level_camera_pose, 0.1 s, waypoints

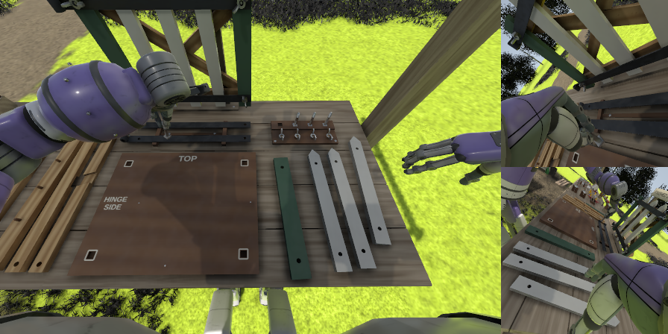R 430 342 176, 0 100 0, -96 0 27, 96, tips 15 -12 123, 21 106 124, 4 106 125, -13 107 122. L -255 365 356, -23 97 -8, 65 10 -75, 0, tips 15 -38 124, 24 -52 126, 6 -53 126, -10 -41 59. Base. Head 0 60. Camera 1334, 0 87 50, 100 0 0
R608586294500600500404500527096t500500500i500500500m500500500r500500500 L436591339477597492565510425000t500500500i500500500m500500500r500500500 B500500500 E500500

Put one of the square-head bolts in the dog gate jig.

R608586294500600499404500528096 L408592330474595480586513451000t501494498i499503499m500503499r500500501 E500499
